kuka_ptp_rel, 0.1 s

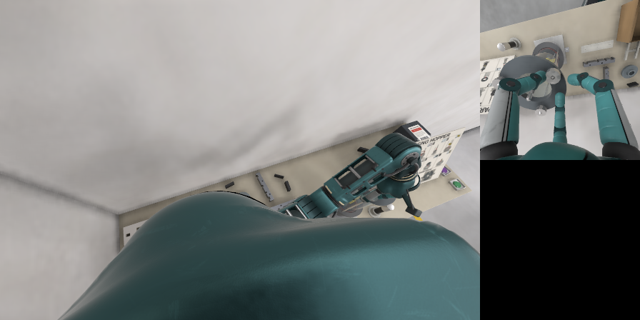R joints 78 34 95 -32 -100 -140, 126 -497 1106, 0 -2 -100, 67 74 -2, 38, tips 0 -33 154, 20 12 152, -22 13 152. Torso joints 825. Base. Head -20 62. Camera 93 -26 1700, 44 -16 -88, -34 -94 0

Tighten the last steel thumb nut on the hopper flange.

PTP_REL {A1 0.98, A2 -0.16, A3 0.16, A4 0.44, A5 0.35, A6 -0.72}
GRIP(33.2)
SET_thumb({thumb_x 0.0, thumb_y 1.7, thumb_z -0.7})
